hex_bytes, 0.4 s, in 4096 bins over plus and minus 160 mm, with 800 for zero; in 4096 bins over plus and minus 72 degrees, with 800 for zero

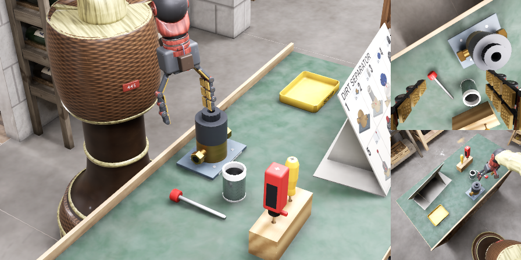R -48 903 1349, 11 99 -13, 87 -4 48, 106. Camera 1102, -2 58 81, 100 3 0

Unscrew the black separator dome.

982B368A98518B793131C
